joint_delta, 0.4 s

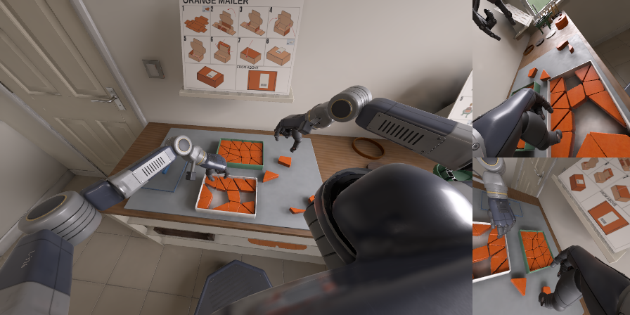R joints 106 101 -87 117 101 -50 1, 382 -379 265, 0 1 -100, 98 17 0, 36, tips 15 11 124, 15 82 125, 6 44 74, -10 40 66, -22 39 60. L joints 0 71 -87 58 102 -59 -56, 463 -140 94, 0 0 -100, 25 97 0, 22, tips 15 -21 125, 15 -73 126, 6 -43 74, -10 -40 66, -21 -40 60. Torso joints 662. Base. Head -27 50. Camera 102 -38 669, 57 -29 -77, -46 -89 0

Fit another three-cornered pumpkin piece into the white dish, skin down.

R500500500500500500500499t500500500i500500500m500500500r500500500l500500499 L501502502503499497504499t500500500i500500500m500500500r500500500l500500500 B500500500
